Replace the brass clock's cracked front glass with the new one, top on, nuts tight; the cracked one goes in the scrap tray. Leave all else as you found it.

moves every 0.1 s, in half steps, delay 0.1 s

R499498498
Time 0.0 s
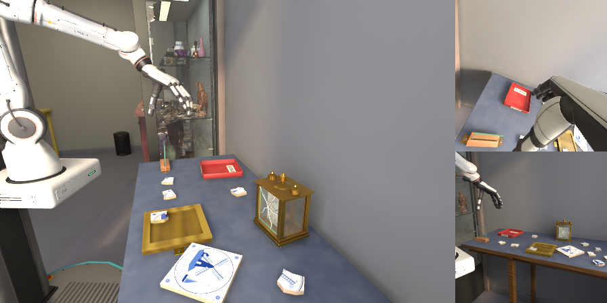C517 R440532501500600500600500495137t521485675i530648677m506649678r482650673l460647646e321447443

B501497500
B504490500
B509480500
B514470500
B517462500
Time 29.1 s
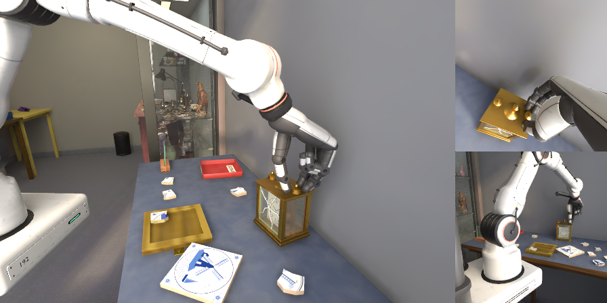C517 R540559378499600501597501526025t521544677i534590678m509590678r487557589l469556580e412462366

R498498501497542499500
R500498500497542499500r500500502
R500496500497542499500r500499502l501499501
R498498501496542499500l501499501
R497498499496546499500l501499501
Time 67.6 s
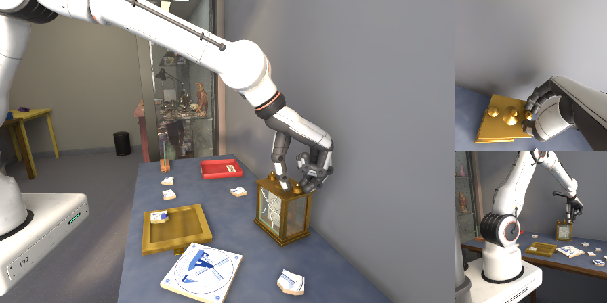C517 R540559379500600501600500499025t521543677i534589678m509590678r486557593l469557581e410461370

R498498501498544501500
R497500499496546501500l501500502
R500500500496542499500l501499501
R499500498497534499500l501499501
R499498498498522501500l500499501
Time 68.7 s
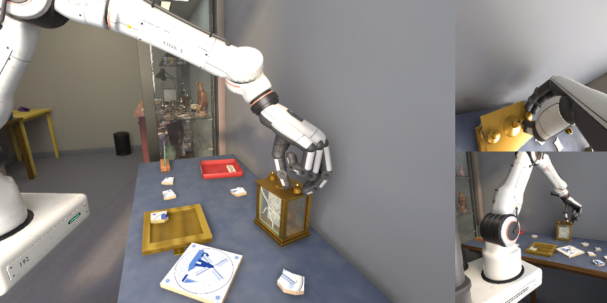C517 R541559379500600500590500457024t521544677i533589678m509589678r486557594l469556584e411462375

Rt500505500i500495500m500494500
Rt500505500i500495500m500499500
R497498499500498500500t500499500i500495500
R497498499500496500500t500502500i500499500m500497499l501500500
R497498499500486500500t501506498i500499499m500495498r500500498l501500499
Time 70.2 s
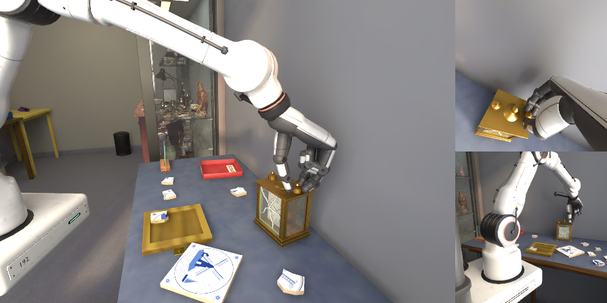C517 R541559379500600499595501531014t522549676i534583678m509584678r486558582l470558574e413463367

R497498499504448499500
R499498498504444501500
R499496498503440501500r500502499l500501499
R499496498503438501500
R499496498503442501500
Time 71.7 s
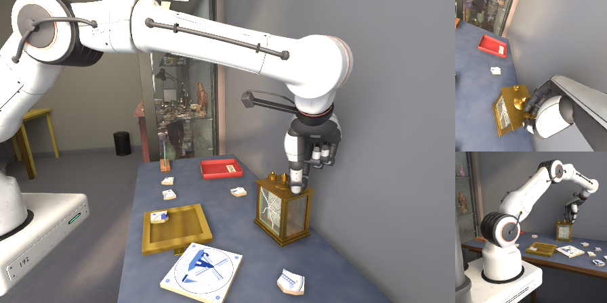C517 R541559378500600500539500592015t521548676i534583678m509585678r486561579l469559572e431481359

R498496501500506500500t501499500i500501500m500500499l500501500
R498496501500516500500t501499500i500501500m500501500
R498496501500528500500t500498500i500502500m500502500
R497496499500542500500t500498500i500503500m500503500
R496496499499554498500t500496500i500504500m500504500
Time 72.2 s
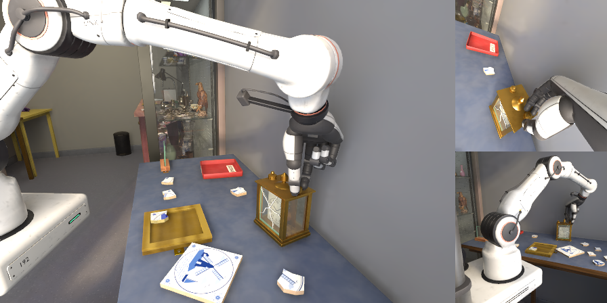C517 R541559378499600500553500585019t521545677i534585678m509586678r486561579l468560572e428477360

R496496501499562498500t500498500i500504500r500499502l500499502
R496498501497562499500m500502500r500500505l500499504
R498498501497558499500r500498505l501497507
R498498501497554499500r500497509l501498504
R496498499497550499500r500497507l502497507
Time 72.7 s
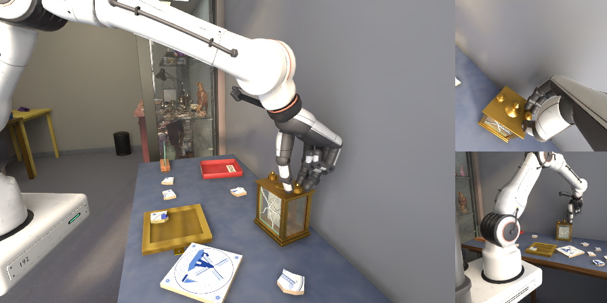C517 R541559379499600501590501544026t521543677i534589678m509590678r486560584l469558578e416465364

R496498501497544497500r499501505
R498496501497542499500r500500503
R499496503497542499500r500500503l500500502
R498498501497542499500
R498498501497542499500r500499502l500500501
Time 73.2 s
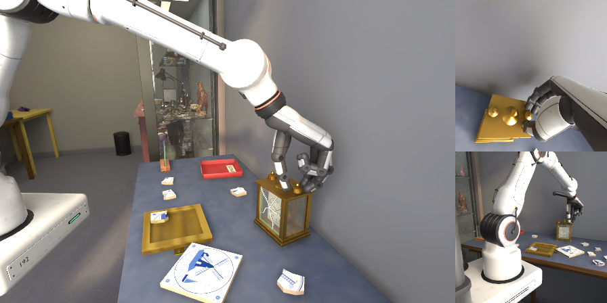C517 R541558379500600501600500499026t521543677i534589678m509590678r486558593l470555584e410461370

R497498499498544501500
R498500501496546501500
R500500500496542499500
R499500498497536499500
R499498498497524499500
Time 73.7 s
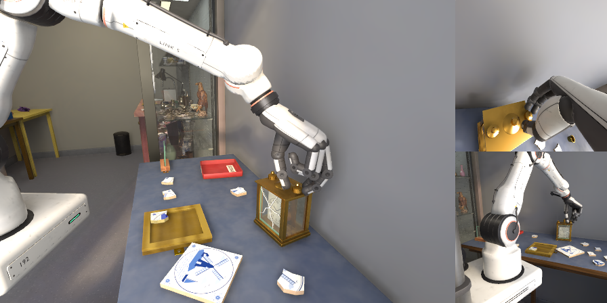C517 R541559379500600501592500460026t521543677i534589678m509590678r486557594l470555584e411461374

hold
hold
hold
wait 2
Rt500506500i500495500m500494500
R497498499500498500500
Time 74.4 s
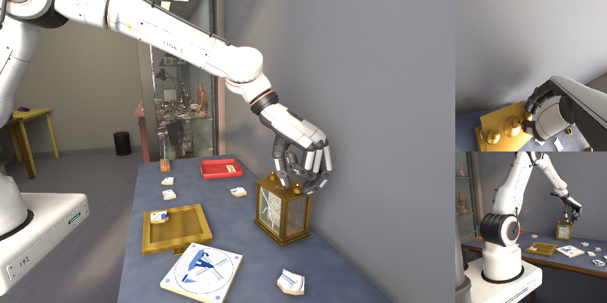C517 R541559379501600500590500457025t521543677i534589678m509590678r486557594l470555584e411462375

Ri500495500m500494500
Rt500500499i500495500m500499500
R497498499500498500500i500495500m500499499
R497500499500496500500i500497500
R497498499500486500500t500505499i499499499m500496498r500500499
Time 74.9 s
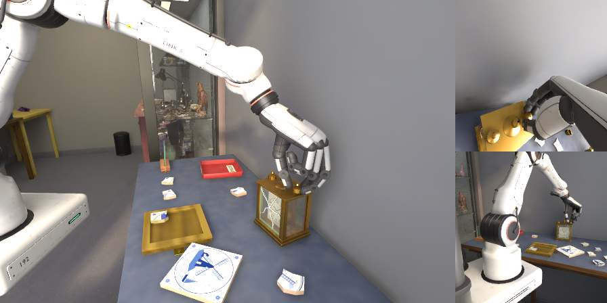C517 R541559379500600500591500458017t521546676i534582679m509585678r486557594l470555584e411462375

R496498499501476502500t501509498i499498498m500495498r500500496l501501497
R495498497503464501500t501510498m500495498l501501496
R497498497502456499500t500509498i499495498m500494498r500500496
R497498497502454499500t500509498r500500496l501501496
R497498499502456499500r500500496
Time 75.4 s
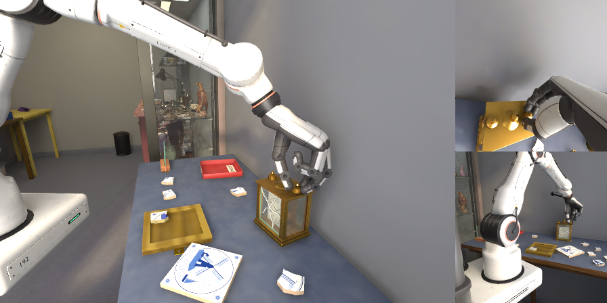C517 R541559379499600499599500487014t522549676i534583678m509585678r486557590l470556581e410461372

R497498499502458499500r500501496l501501497
R497498497502458499500r500501496l500501497
R499498496504456499500
R499498498504454499500r499501496l500501497
R499498498503450501500
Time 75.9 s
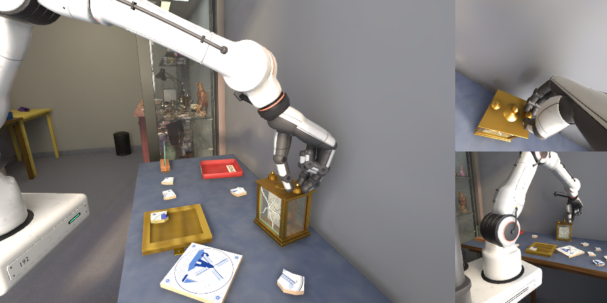C517 R541559379500600499595500532014t522549676i534583678m509585678r486558583l470558575e413463367

R499496498503446501500m499494498r499501497l500501497
R499498498504442499500
R497498499504440499500r500502498
R499496498504440501500
R499498498503446501500
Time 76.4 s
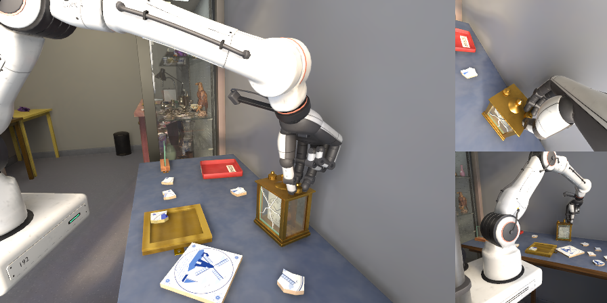C517 R541559378500600499565500576014t522548676i534583677m509584678r486560580l469559572e423471361

R499498498503454501500t499510497i499496499r499502499
R499496498503464501500
R499498498503476501500
hold
hold
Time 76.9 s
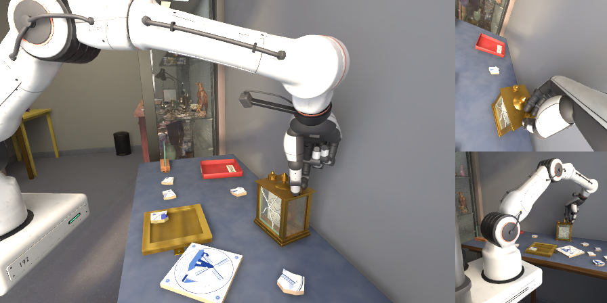C517 R541559378500600500540500591014t522549676i534583678m509584678r485561579l469559572e431480359

hold
Rt499508498i499496499m500496499
R498496501500504500500t500503499i500499499m500499499l500501500
R498496501500514500500t500499500i500501500m500501500l500500501
R497496499500526500500t500499500l500499500
R497496499500538500500t500499500i500502500m500502500l501499500
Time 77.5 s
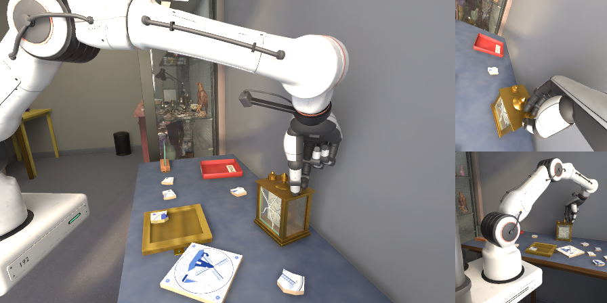C517 R541559378500600500545500589016t522547677i534583678m509585678r485561579l468560572e430479359

R498496501499550498500t500498500i500503500m500502500l501500500
R498498501497558499500t500496500i500504500m500504500
R496498501497560499500m500503500
R496498501499558498500t500498500i500503500m500503500r500498505l501498503
R496496501499554498500
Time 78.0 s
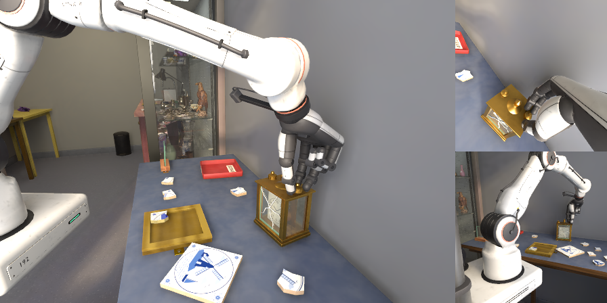C517 R541559378499600500581501558024t522544677i534588678m509589678r485561579l469559572e418467363

R496498501497550499500r501497510l501497508
R498498501497546499500m500500499r501499506l500499505
R498498501497544499500r500500505l501499504
R498496501496542499500r500500503l501500502
R496498501496542499500l501500502
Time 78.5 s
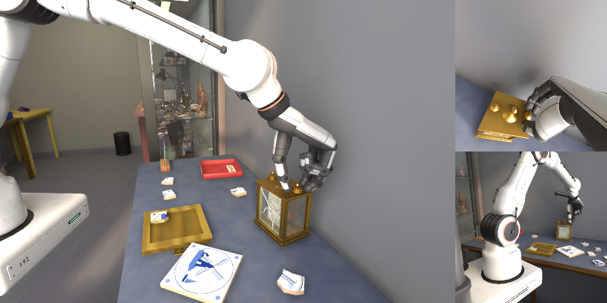C517 R541559379500600502599500511026t522543677i534590678m509590678r486558589l469556580e410461369

R498498501497542499500r500500503l500500502
R498498501498542501500r500499502l500500503
R498500501498544501500r500499502
R498500501496542499500l501500502
R499500498496536499500
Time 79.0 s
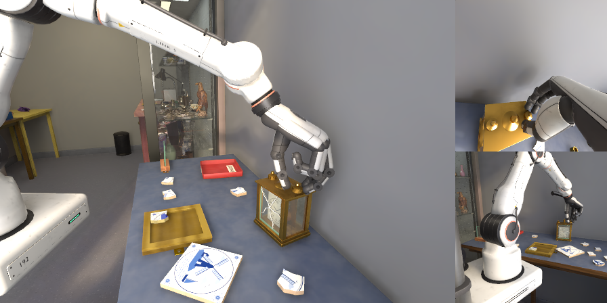C517 R541559379500600502596500471026t522543677i534590678m509590677r486557593l469556584e410461373

R499498498498524501500
R499498498498510501500
hold
hold
hold
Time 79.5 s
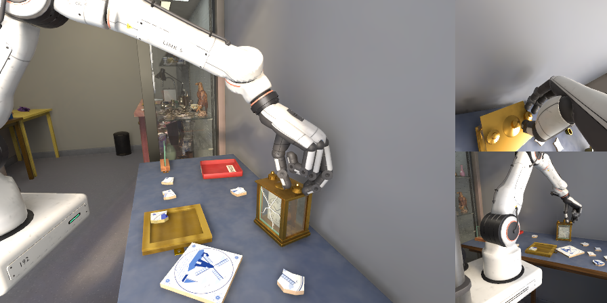C517 R541559379500600500590500457026t522543677i534590678m509590677r486557594l470556585e411462375

Rt500505500i500496500m500496500
R497498499500498500500
Rt500505500i500496500m500496500
Rt500504500i500495500m500496500
R497498499500498500500t499499500m500496500
R497498499500496500500i500495500m500501500
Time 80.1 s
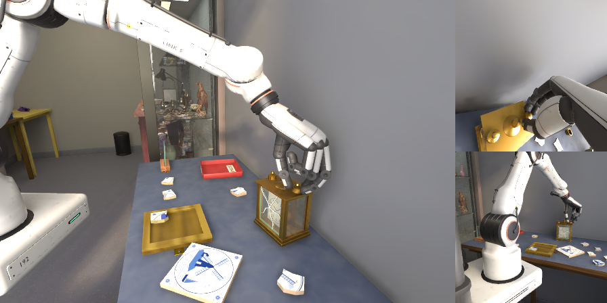C517 R541559379500600500591500458017t522547677i534585678m509586678r486557594l470556585e411462375

R497500497500486500500t500504499i499499500m500499500
R497500497500476500500t500509498i499498499m500498499r500500498l500500498
R496500499502464499500t501511497i499497498m500496498r500500496l501500496
R497498497502456499500t500511497i499495498m500496498r500500496
R497498497502454499500t500509497m500495498r500500496l501501496
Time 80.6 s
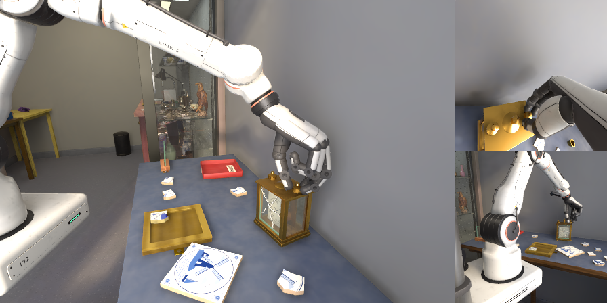C517 R541559379500600500597500475015t522549677i534583678m509585678r486557592l470556583e410461373

R499498496502456499500r500500496l501501496
R499498498502458499500r500500496
R499498498502456499500r500501496l500501497
R499496496502456499500r499501496l500501497
R499496498503456501500
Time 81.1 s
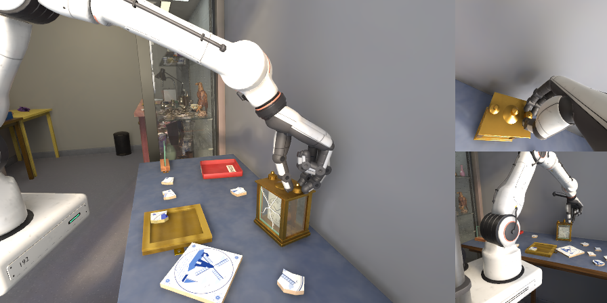C517 R541559379500600499599500516014t522549676i534583678m509585677r487557585l470557577e411461368

R499496498503452501500t499509498m500496499r499501496l500501497
R499496498504444499500
R499498498504440499500
R499496498504438501500r500502499l500501499
R499496498503440501500
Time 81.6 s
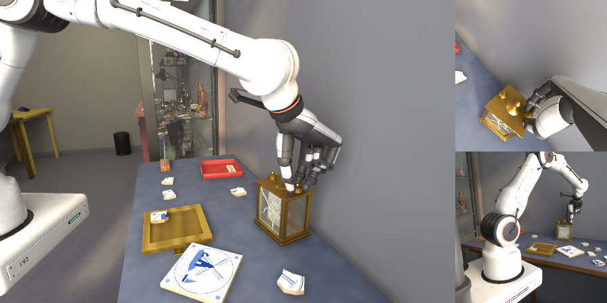C517 R541559378500600499580501561014t522548677i534583678m509584678r486558581l469559573e418467363

R499498498503446501500
R499498498503458501500t499510497r499502499
R499498498503468501500
R497496499503480501500
hold
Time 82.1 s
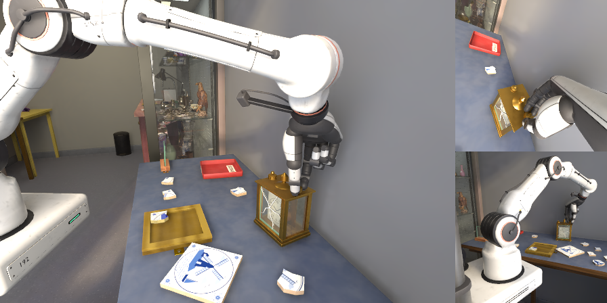C517 R541559378500600500543500590014t522549677i534583678m509584678r485561579l469560573e430479359

R498498501500498500500
hold
Ri499496499
Rt499504499i500498499m500498499
R497496499500502500500t500499500i500501500m500501500
R497496499500510500500
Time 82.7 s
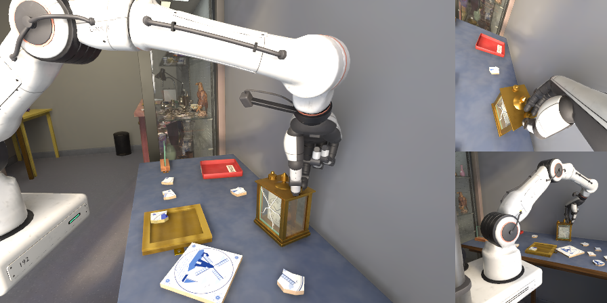C517 R541559378500600500541500591014t522548677i534583678m509584678r485561579l469560572e431480359

R498496501500520500500t500498500i500502500m500502500
R498496501500532500500t500498500i500502500m500502500
R498496501500546500500t500497500i500504500m500503500
R496498499499556498500t500497500m500503500
R496498501499560498500i500503500r500498505l501497503
